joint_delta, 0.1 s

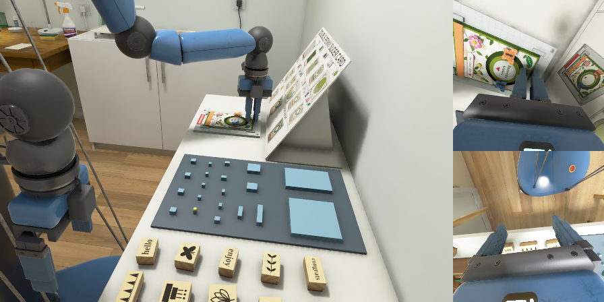R joints 0 -30 130 0 -105 0, 230 -216 869, -9 0 -100, 0 100 0, 94. L joints 19 16 78 0 -94 -102, 507 367 828, 0 0 -100, 99 13 0, 13. Torso joints 741. Base. Camera 461 -508 1226, -3 86 -52, 100 6 4

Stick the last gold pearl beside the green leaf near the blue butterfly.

L498510492500498502500 B500500500
